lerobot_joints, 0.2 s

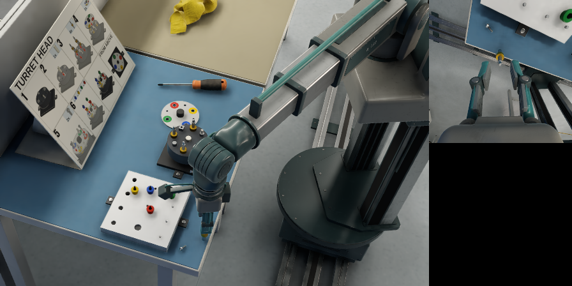R joints -42 90 126 125 0 -90 42, 580 474 886, 0 0 -100, 0 -100 0, 34. Torso joints 622. Camera 724 1187 2065, -13 -62 -78, -99 12 7
{"j1.pos": -41.8, "j2.pos": 90.1, "j3.pos": 125.5, "j4.pos": 125.5, "j5.pos": 0.0, "j6.pos": -90.2, "j7.pos": 41.9, "grip.pos": 35, "t1.pos": 621.6}

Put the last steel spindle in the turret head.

{"j1.pos": -41.9, "j2.pos": 89.6, "j3.pos": 125.2, "j4.pos": 125.2, "j5.pos": 0.0, "j6.pos": -89.7, "j7.pos": 41.9, "grip.pos": 24, "t1.pos": 621.6}
